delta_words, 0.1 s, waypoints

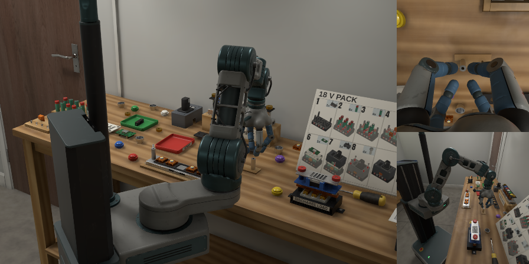R 192 788 1663, 0 100 0, -19 0 98, 32, tips 0 -26 157, 25 0 158, 0 25 157, -25 0 158. Base. Camera 875, 0 40 92, 100 0 0

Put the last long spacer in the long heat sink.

R down 10t500500500i500500500m500500500r501500500 B500500500
